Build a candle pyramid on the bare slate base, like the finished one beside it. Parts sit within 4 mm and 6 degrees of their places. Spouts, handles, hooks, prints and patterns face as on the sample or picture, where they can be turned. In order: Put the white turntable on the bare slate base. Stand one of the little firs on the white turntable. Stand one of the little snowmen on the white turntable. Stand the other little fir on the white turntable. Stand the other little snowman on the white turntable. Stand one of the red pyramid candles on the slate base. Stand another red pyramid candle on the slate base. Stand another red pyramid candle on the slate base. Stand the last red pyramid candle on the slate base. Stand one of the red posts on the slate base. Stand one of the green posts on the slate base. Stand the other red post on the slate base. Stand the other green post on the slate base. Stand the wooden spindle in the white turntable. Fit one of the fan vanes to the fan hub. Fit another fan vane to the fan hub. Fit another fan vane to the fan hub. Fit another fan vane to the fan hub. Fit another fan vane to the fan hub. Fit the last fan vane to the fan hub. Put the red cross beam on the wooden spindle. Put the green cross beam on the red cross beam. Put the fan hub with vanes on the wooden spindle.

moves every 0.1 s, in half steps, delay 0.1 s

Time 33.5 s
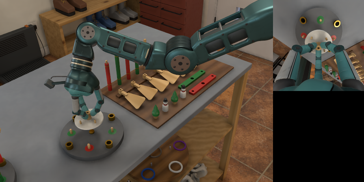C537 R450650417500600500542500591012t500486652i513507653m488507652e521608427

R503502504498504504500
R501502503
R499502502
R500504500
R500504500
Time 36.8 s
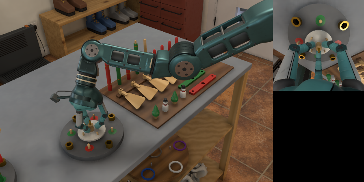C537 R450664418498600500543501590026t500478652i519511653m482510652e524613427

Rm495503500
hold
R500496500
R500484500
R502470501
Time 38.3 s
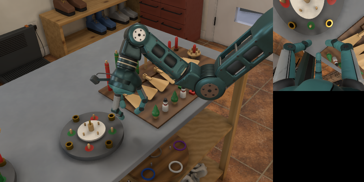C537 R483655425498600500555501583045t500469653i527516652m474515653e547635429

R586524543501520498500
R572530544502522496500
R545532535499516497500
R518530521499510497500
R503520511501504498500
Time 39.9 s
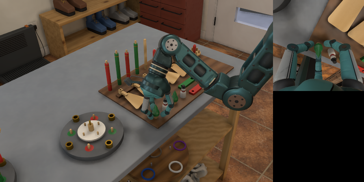C537 R504670437500600500570500571033t500476653i523513652m479512653e569646429

Rt500505500m505497500
Rt500501500i496498501m501500500
R500496500i496498500
R500484500i496498500
R496468500t500505498i497498498m506497497
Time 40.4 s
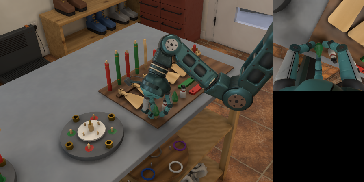C537 R504669437500600500570500571024t500480653i518511653m482510653e569646429

R474460489500498500500t500509496i492495495m512493494
R449458477t500511495i489494494m514492493
R425462467500496500500t500510496
R410466461i489494495
R402470458500498500500t500510496m513492494
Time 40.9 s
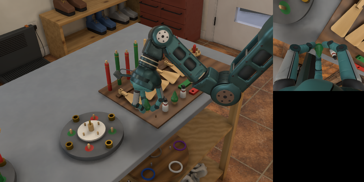C537 R494660433500600500569500573021t500482652i517510652m484509652e557641430

R402470458t500511495i487492493m515491492
R402474458t500513494i485491492m516490491
R401478457i484491492m517490491
R400482458499502502500
R400490458499504502500
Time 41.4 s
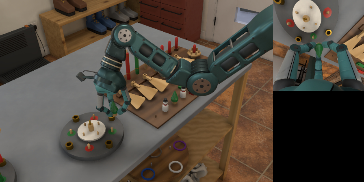C537 R467652422501600500568499573020t500482652i517510652m484509652e536626427

R408508460
R421526465501502503500
R449536480501502503500
R477538492
R495526502
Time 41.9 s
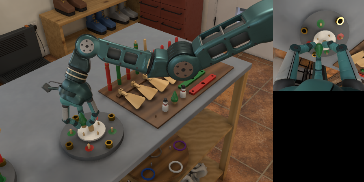C537 R446655412501600500569499572020t500482652i517510652m484509652e522609422

R499512502
hold
R500504500
hold
hold
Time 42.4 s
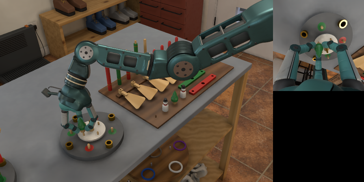C537 R444659412500600500570500572020t500482652i517510652m484509652e522610422

hold
hold
hold
R503500499
R504502497501500503500
R502506496
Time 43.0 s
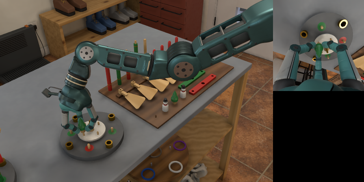C537 R445660412500600500570500572020t500482652i517510652m484509652e522610422

R501508498
R500508500
R500510500
R500508500
hold
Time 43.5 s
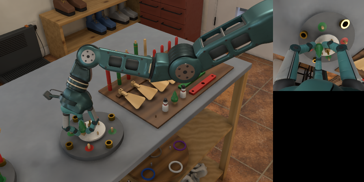C537 R445662412499600501570500572020t500482652i517510652m484509652e523612422

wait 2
R502508501
R502514501
R499510502
R496500503
hold
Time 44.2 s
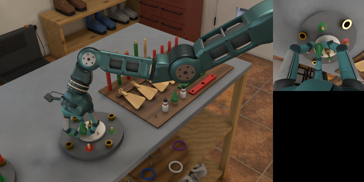C537 R445664412499600501570500572020t500482652i517510652m484509652e523612422

hold
hold
Rt500507497i492495496m509495496
Rt500499500i499500500m501500500
Ri501500500m499500500
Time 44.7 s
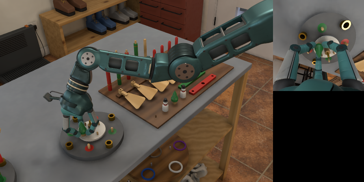C537 R444664412499600501570500572021t500482652i517510652m484509653e523611422

Rt500499500i501501500m499501500
Rt500498500i502501500m499501500
Rt500497500i502501500m498501500
Rt500495500i504502500m496503499
hold
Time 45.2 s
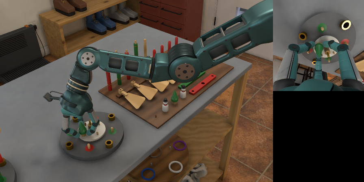C537 R444664412499600501570500572027t500478653i520511652m481511653e523611422

Ri501501500
hold
R500492500
R500478500
R503462499
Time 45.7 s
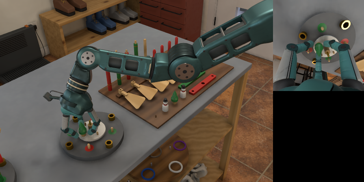C537 R444663412499600501570500572034t500475653i522513652m478513652e523611422

R507448499
R529446502
R559452508500502500500
R584468521501506498500
R593484533501510498500
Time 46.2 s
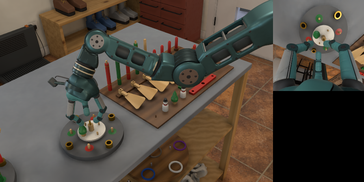C537 R453650413498600501571501571034t500475653i522513652m478513652e526616422

R594498540499512497500
R592506544499512497500
R590510548499514497500
R589512549499516497500
R590514552499516497500
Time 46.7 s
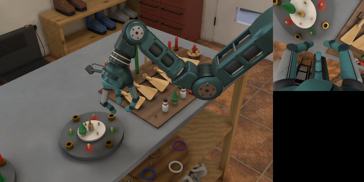C537 R475649423498600500577501563034t500475653i522513652m478513652e542632426

R589516554499518497500
R587518555499520497500
R584520555501522498500
R580520554501522498500
R575522551501522498500
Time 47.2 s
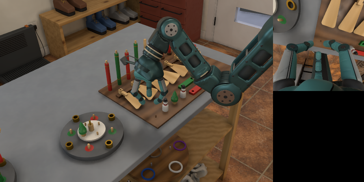C537 R501654438499600500588501547034t500475653i522513652m478513652e560642431

R560520541499518497500
R540520528499514497500
R521516516501508498500
hold
hold
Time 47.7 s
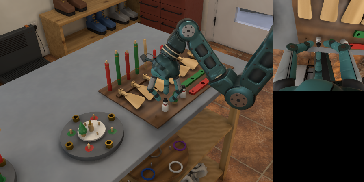C537 R513659446500600500594500535034t500475653i522513652m478513652e572647431

hold
hold
hold
R501508498t500506500i496498500m504498500
R501516498
R501516498t500506500i496498500
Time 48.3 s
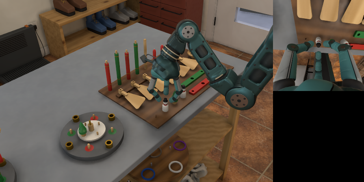C537 R513660446500600500594500535029t500478653i520512652m479512652e572647431

R500510500t500506500i496498500m504498500
Rt500505500i496498500m504498500
Rt500506500i496498500m504498500
R500500500t500506500i496498500m504498500
Rt500506500i496498500m504498500
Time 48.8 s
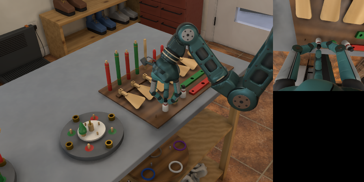C537 R513662446500600500594500535017t500486653i515509652m484509652e574647430

Rt500506500i496497500m504498500
Rt500500499i499500500m504498500
Rt500503498i497498498m503499499
R500500500t500507496i492495495m507496496
R500488500
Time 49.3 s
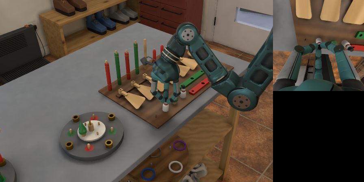C537 R513662446500600500594500535008t500491652i513507653m488507653e574647430

R496472498t500505498
R479466493500494500500i491495496m507496496
R457466487500490500500t500504498i490494495m508495495
R432474478500484500500t500505497i489494494m510495494
R414482470500480500500t500506497i488493494m511494494
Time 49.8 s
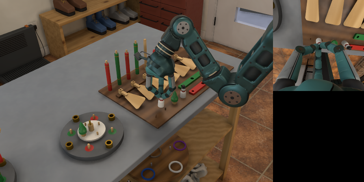C537 R507655444500600500592500540005t500493651i512507652m489506652e567645432

R406486468500478500500i488493493
R406488468499480502500t500507497i486492492m513494493
R406488468499482502500t500508496i485492491m514493492
R406490468499484502500t500509495i484491490m515492491
R406490468499484502500i483491490m516492490
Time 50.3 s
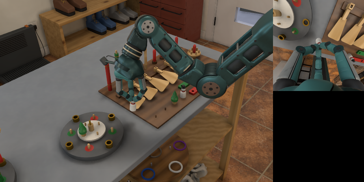C537 R481651436501600500583499556004t500494651i511507652m489506652e548635432

R404492468499484502500i483491490m516492490
R404494468501484503500i483491490m516492490
R406496468501486503500i483491490m517492490
R411498471501488503500i483492490m517492490
R418500475499490502500i483492490m517492490
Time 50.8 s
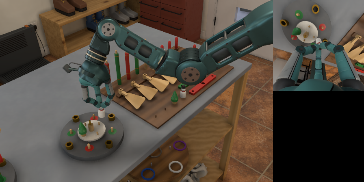C537 R456650427501600500574499567004t500495651i511506652m489506652e530620430

R441506483499492502500i483492490m517492490
R464510490501494503500t500508496i483492490m517493490
R484510496i483492490m517493490
R494506499t500504498i487495493m513495493
R500504500i487495493m513496493
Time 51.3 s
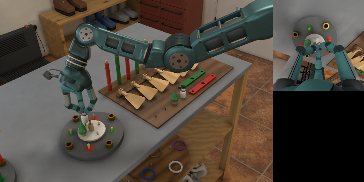C537 R445651424501600501570499572004t500495651i511506652m489506652e521607428

Ri487495493m513496493
R500502500i487495493m513496493
Ri487495493m513496493
Ri487495493m513496493
Ri486495493m513496493
Rt500504498i486495493m513496493
Ri486495493m513496493
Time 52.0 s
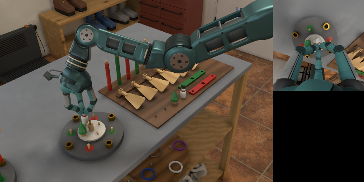C537 R444652423500600500570500571005t500494651i511506652m489506652e521607428

Ri486495493m514496493
Ri486495492m514496492
Ri486495492m514496492
R497500496505500494500i486495492m514496492
R495500493512500490500i486495492m514496492
R494500495511500492500i485495492m515496492
Rt500503499i486495493m514496493
R500502500i486495493m514496493
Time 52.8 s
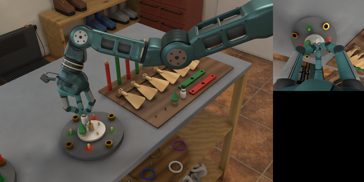C537 R444652423504600506570493571005t500494651i511506652m489507652e518602426

R502504501i486495492m514496492
R502508501t500504498i486495492m514496492
R500510500i486496492m514496492
R500508500i486496493m514496493
Rt500505498i484495492m516495492
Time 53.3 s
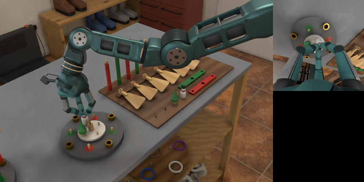C537 R444653423505600507570492571005t500494652i511506652m489507651e518602426

Rt500506497i482494491m518494491
Rt500507496i481494489m519494489
R500506500i482494490m518494490
R500498500i482494490m518494490
R500490500i482494490m518494490
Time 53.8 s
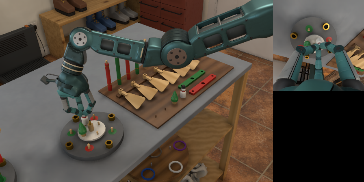C537 R444653423505600507570492571004t500494651i511506652m489507651e518602426

R498490499t500504498i484495492m517495491
R500494500t500502499i486496493m515496492
Ri485496492m515496492
Ri485496492m515496492
Ri485496492m515496492
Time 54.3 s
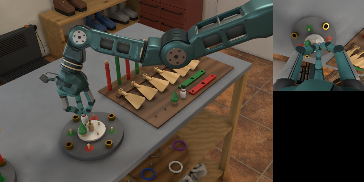C537 R444652423505600507570492571005t500494652i511506652m489507651e518602426

Ri485496492m515496492
Ri485496492m515496492
Ri485496492m515496492
Ri485496492m515496492
R500500500496500503500i485496492m515496492
R500500500495500504500i485496492m515496492
R500502500i484496492m515496492
R500502500499500502500i484496492m515496492
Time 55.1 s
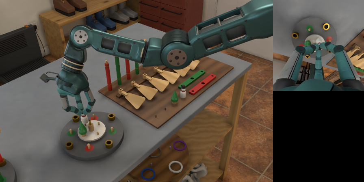C537 R444652423504600505570494571005t500494652i511506652m489507651e519603426

R500504500i484496492m515496492
R500506500i484496492m515496492
R500508500i484496492m515496492
R500510500i484496492m515496492
Ri484496492m516496492
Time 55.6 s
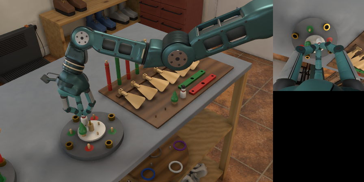C537 R443653423503600504570495571005t500493652i511506652m489507651e519604426

Ri484496492m516496492
R500500500i484496492m516496492
Ri484496492m516496492
Ri484496492m516496492
R500508500i484496492m516496492
R503514499i484496492m516496492
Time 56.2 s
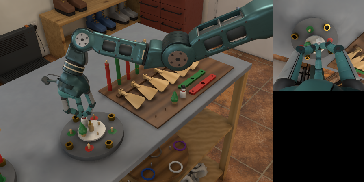C537 R443654423503600504570495571005t500493652i511506652m489507651e519604426

R503512499i484496492m516496492
R500504500i484496492m516496492
Ri485497493m515496492
Rt500504498i483496491m517495490
Rt500503499i487496494m514496493
Rt500501500i495499498m505499498
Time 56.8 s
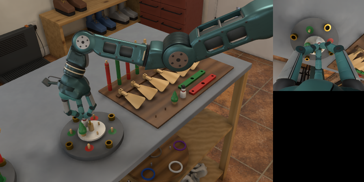C537 R444656423503600504570495571005t500494652i511506652m489506651e520605426

Rt500499500i501500500m499500500
Rt500498500i501501500m499501500
Rt500498500i501501500m498501500
Rt500497500i502501500m498501500
Rt500492500i505503500m495503500
Rt500485500i511506499m490506500
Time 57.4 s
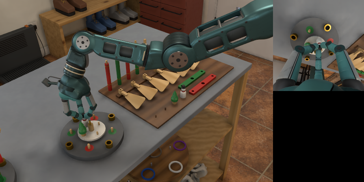C537 R444656423503600504570495571010t500491652i514508652m487508652e520605426

Rt500482501i514508500m486508501
Rt500485501
Rt500492500i505503501m494503501
Rm499501500
R500496500
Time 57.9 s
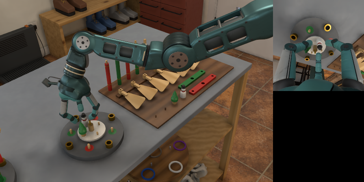C537 R444656423503600504570495571044t500471653i527516652m473515653e520605426

R500484500
R505472503
R529470513500502500500i499500500
R558474526500506500500
R582488537497508501500
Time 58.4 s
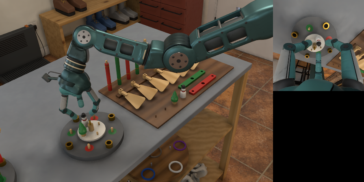C537 R446651423502600504570495571045t500470652i527516653m473516652e521607427

R592500540497510501500
R595510539498510499500
R595514539498510499500
R594516540498512499500
R594518540498512499500
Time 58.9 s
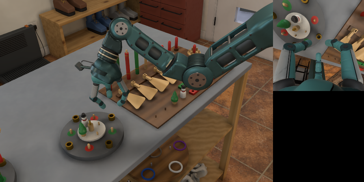C537 R469651433501600503576498565045t500470652i527515653m473516652e537627431

R592520540498512499500
R592520540499514497500
R592520540501516498500
R592520540500516500500
R592522540498518499500
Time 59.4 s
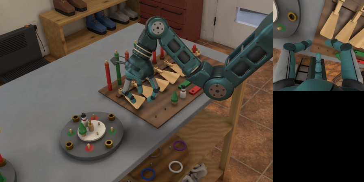C537 R494656444500600502584499555045t500470652i527515653m473516652e556640434

R590522539498520499500
R585524536498520499500
R574522532500518500500
R553520524500514500500
R533518515500510500500
